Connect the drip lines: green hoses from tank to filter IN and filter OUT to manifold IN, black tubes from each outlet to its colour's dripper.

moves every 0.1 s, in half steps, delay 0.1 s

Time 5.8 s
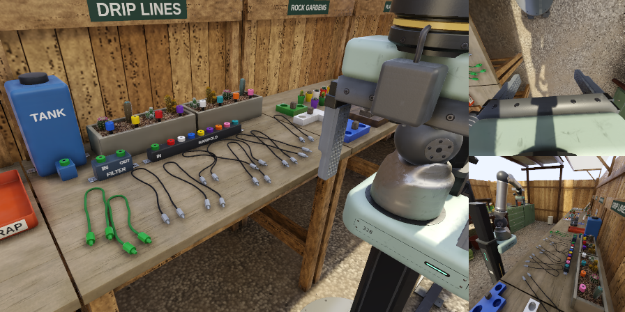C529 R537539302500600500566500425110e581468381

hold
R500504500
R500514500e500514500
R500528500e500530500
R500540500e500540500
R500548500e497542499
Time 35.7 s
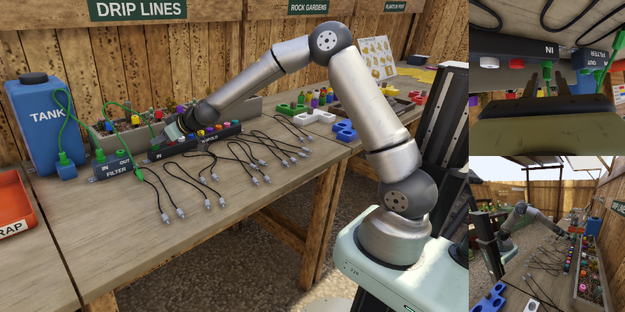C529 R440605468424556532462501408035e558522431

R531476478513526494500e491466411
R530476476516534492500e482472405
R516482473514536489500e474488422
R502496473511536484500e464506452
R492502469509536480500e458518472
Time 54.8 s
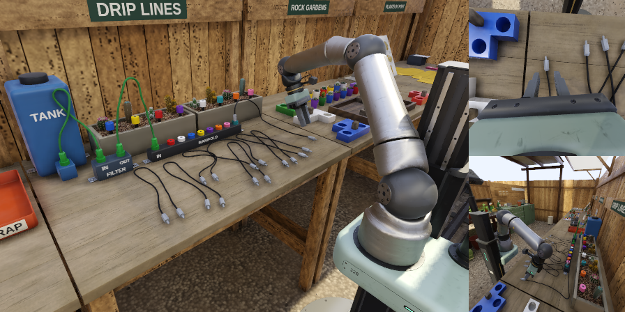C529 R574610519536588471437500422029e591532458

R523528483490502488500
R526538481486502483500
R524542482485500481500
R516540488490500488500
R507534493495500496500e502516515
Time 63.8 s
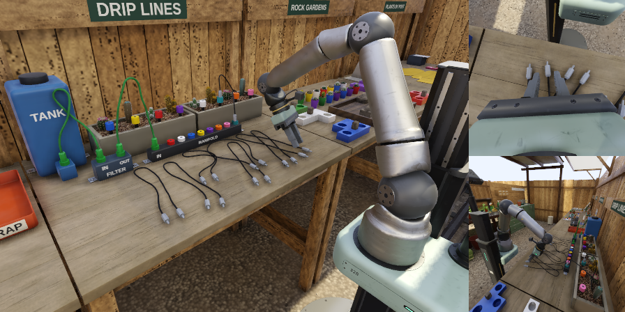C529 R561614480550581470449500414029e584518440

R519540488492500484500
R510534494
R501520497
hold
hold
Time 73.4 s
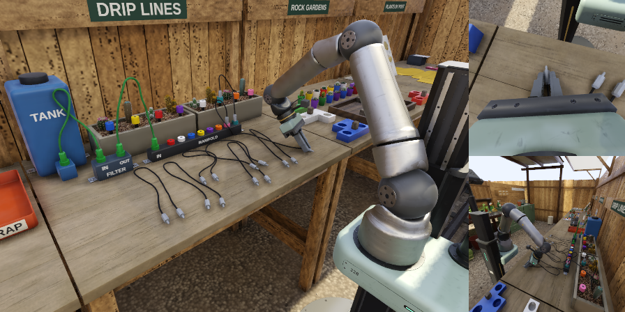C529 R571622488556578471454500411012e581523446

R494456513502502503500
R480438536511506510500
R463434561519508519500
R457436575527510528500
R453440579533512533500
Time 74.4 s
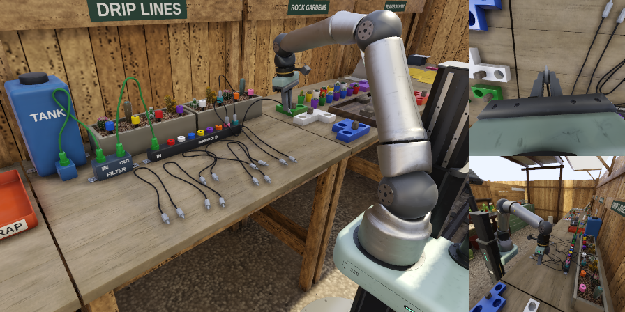C529 R552592521512599505435512425012e588517440

R453444582537516540500
R451446583538516537500
R449452587538516537500
R448464590539514539500
R448476593539514539500
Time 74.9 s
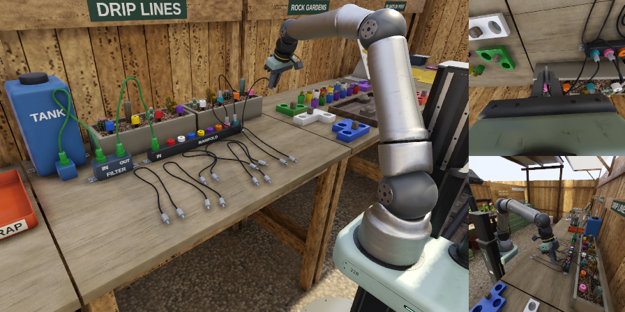C529 R539578544480590539421509439012e590517440

R445496596535514537500e497524533
R444512595533514533500e490536544
R450526589525510524500e480546551
R454532577517506515500
R467532556508504509500
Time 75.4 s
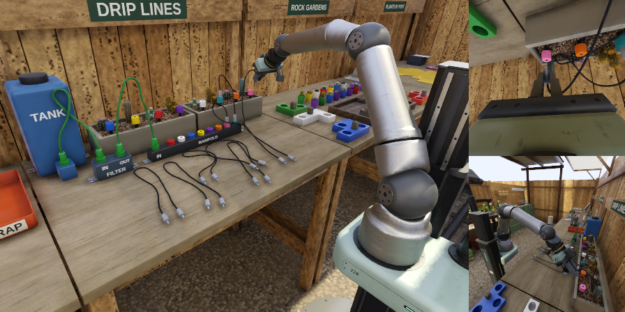C529 R525578569464567565413501450012e588525450

R478524533
R492512514
R498508504
hold
hold
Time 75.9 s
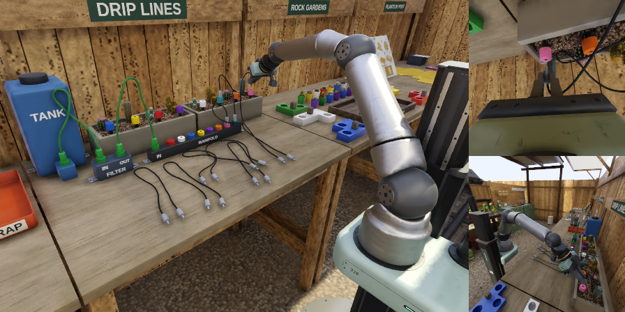C529 R521583575463564567413500451012e583532456

R498508501504500502500
R498516501505500504500
R500520500
R500518500
R500528500497500499500
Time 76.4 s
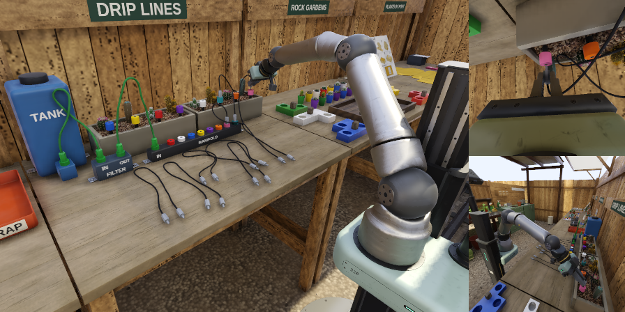C529 R521586576462562568413499451012e584532456

R501540497496500498500
R501556497492500495500
R499558498490500495500
R499560498
hold
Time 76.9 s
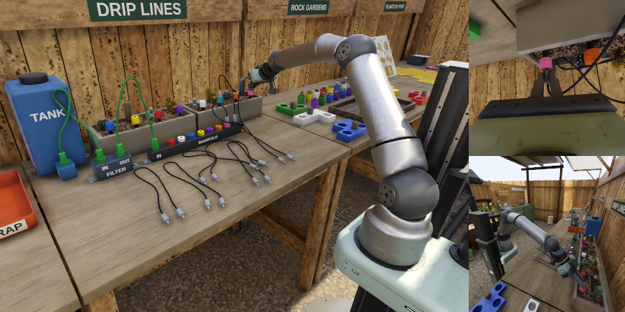C529 R521589575461561569413499452012e584532457

hold
R499546498
R500524500492498495500
R498502501496498498500
R498496501497500499500
hold
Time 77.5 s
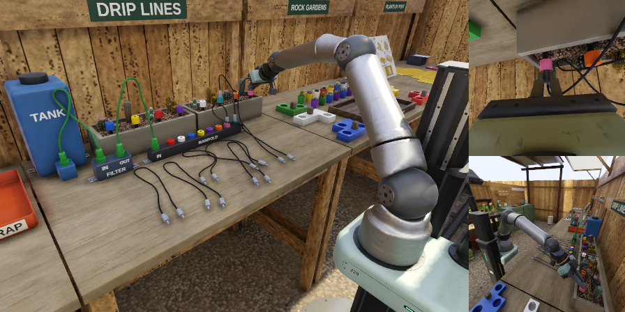C529 R521589575461562569413500451012e584533457

hold
R498496501500500500514
hold
R500498500
hold
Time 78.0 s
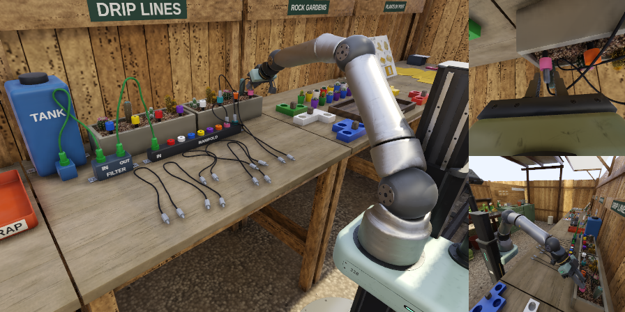C529 R521588575462562568413500451026e583533457

R505492490
R515480471
R531468445496500498503
R549468417490500492500
R556474398480500484500
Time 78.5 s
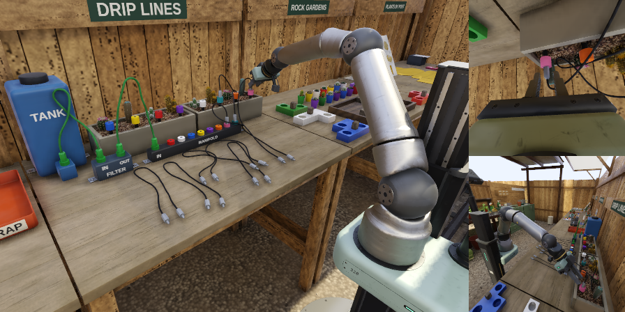C529 R524584569462563567413500451029e587526451

R554484387472500475500
R541498382466500469500
R520512376462500467500e494472449
R497528376459498465500
R480540380459496465500
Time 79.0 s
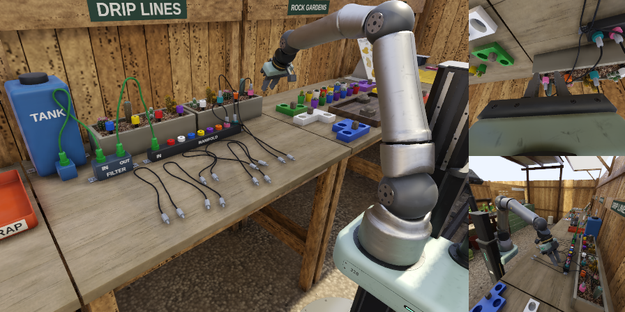C529 R536581538479585549414507450029e590512432

R467546381458496467500
R465548382456496469500
R464548383456494471500
R464548383457494473500
R464548383455494474500e461526527
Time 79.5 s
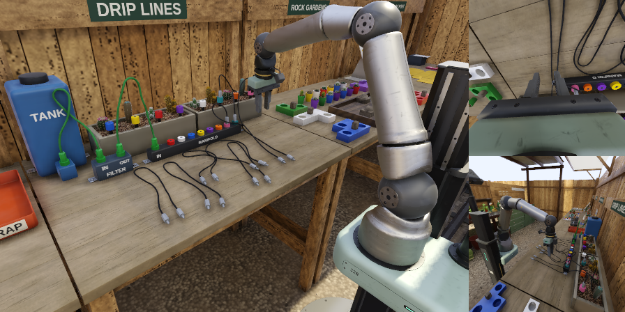C529 R528593506505599512419511443029e581513430

R463546382453496475500
R464546383453496478500
R462546384456496479500
R468540402463498483500
R476530425475500487500
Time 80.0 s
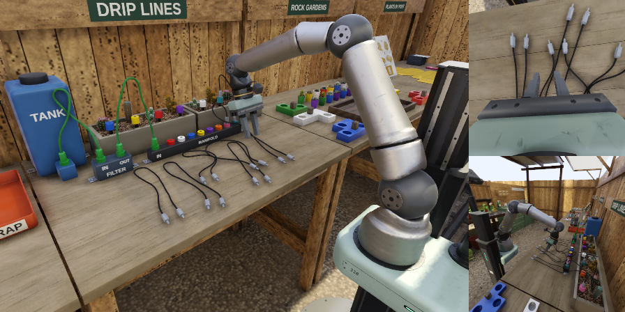C529 R518605474527592472423503436029e569521437

R487518454487500494500
R493508478
hold
hold
hold
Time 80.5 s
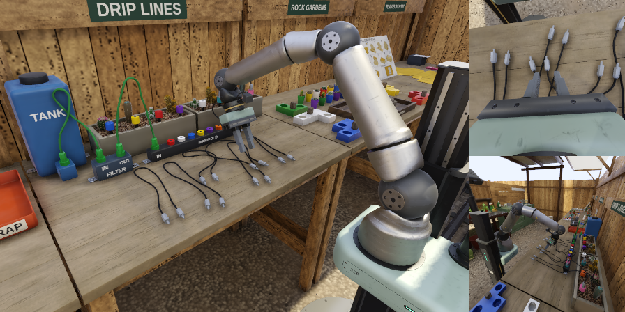C529 R515610463532587462423500436029e564523438

R507508493495500496500
R515518483490500492500e500512514
R518522479484500486500
R518522479479500482500
R513526480480500484500
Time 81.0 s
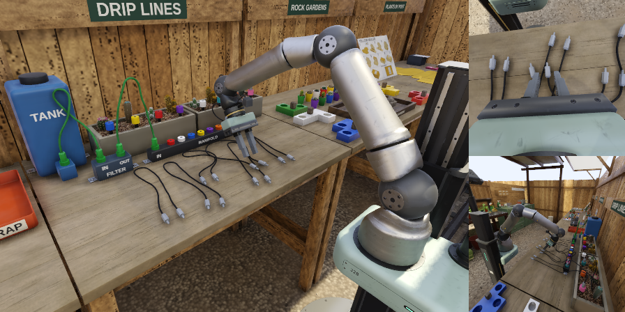C529 R518613459539580454423500436029e564526440

R514530484486500490500
R509530492494500494500
R502524496
R500514500
hold
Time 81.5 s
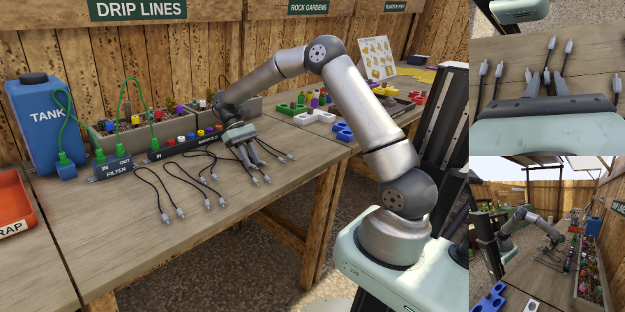C529 R520620456544573448423500436029e560532445

hold
R500500500500500500472
hold
hold
hold
